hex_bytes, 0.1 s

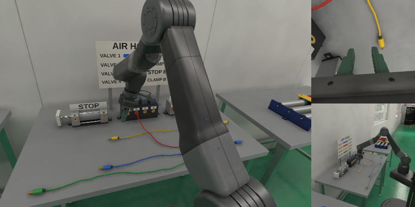R -121 477 724, -26 97 -2, 9 0 -100, 32. Base. Camera 1423, 4 47 88, 100 -7 0

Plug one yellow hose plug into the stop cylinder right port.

78B8A58817D6801758B66800800800
